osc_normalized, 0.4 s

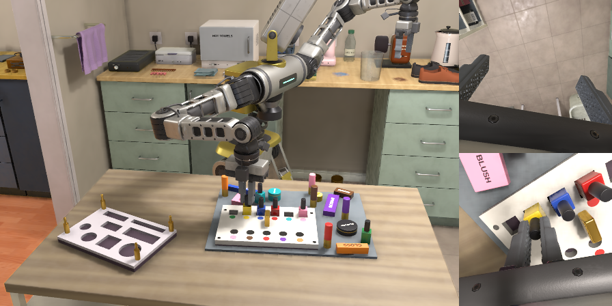R 289 -502 72, 0 0 -100, 97 24 0, 13. L 381 398 326, 0 0 -100, 0 100 0, 110. Base. Camera 964 -1427 738, -57 71 -42, 79 61 -2

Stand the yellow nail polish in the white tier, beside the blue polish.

[0.000, -0.002, -0.032, 0.000, 0.000, 0.000, 0.84, 0.000, 0.000, 0.000, 0.000, 0.000, 0.000, -1.00, 0.000, 0.000, 0.000]
